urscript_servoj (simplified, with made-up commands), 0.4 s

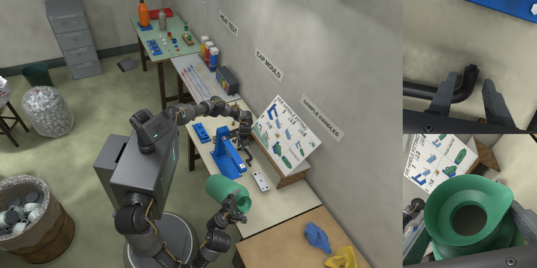R joints 31 18 -30 129 -68 -39 -54, 473 10 334, 46 79 -41, 39 -59 -71, 101. L joints 50 55 -72 52 -64 -8 118, 467 587 26, 0 0 -100, -59 81 0, 36. Torso joints 843. Base. Camera 358 -603 1505, -10 65 -76, 98 18 3
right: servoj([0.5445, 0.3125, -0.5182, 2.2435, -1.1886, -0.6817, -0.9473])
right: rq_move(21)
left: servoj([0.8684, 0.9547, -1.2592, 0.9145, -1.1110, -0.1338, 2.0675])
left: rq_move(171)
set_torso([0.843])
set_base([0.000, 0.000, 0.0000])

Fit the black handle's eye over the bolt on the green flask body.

right: servoj([0.5415, 0.3128, -0.5155, 2.2441, -1.1851, -0.6777, -0.9477])
right: rq_move(42)
left: servoj([0.8545, 0.9265, -1.2660, 0.8607, -1.0812, -0.1228, 2.0405])
